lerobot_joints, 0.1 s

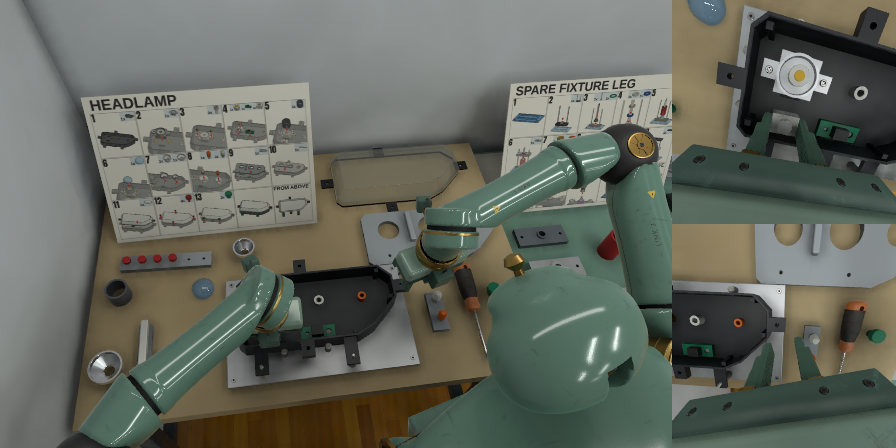R joints 134 16 -99 117 -104 93 -112, 430 -12 104, 14 1 -99, 3 -100 -1, 30. L joints 125 67 -103 133 -121 98 22, 451 261 50, 16 -3 -99, -23 -97 -1, 33. Torso joints 170. Base. Camera 89 314 902, 52 -24 -82, -37 -93 4
{"right_j1.pos": 133.7, "right_j2.pos": 16.1, "right_j3.pos": -99.1, "right_j4.pos": 116.6, "right_j5.pos": -103.7, "right_j6.pos": 93.4, "right_j7.pos": -111.9, "right_grip.pos": 27, "left_j1.pos": 125.0, "left_j2.pos": 66.7, "left_j3.pos": -103.5, "left_j4.pos": 133.0, "left_j5.pos": -120.9, "left_j6.pos": 98.5, "left_j7.pos": 22.4, "left_grip.pos": 30, "t1.pos": 169.8, "forward.pos": 0.0, "left.pos": 0.0, "turn_left.pos": 0.0}

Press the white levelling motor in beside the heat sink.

{"right_j1.pos": 134.6, "right_j2.pos": 22.3, "right_j3.pos": -98.5, "right_j4.pos": 124.1, "right_j5.pos": -102.3, "right_j6.pos": 89.2, "right_j7.pos": -135.4, "right_grip.pos": 27, "left_j1.pos": 125.0, "left_j2.pos": 66.6, "left_j3.pos": -103.5, "left_j4.pos": 133.0, "left_j5.pos": -120.9, "left_j6.pos": 98.6, "left_j7.pos": 22.4, "left_grip.pos": 0, "t1.pos": 169.8, "forward.pos": 0.0, "left.pos": 0.0, "turn_left.pos": 0.0}
